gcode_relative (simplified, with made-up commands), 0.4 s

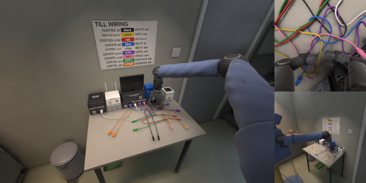R 856 -429 820, 1 -1 -100, 77 64 0, 18, tips 0 -21 158, 15 19 160, -15 20 160. Base. Head -17 32. Camera 143 -33 1500, 81 -24 -54, -29 -96 0

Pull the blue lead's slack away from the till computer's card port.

G91 G1 X-3.8 Y5.1 Z-9.7 A0.5 B0.6 C-3.3 S17.9
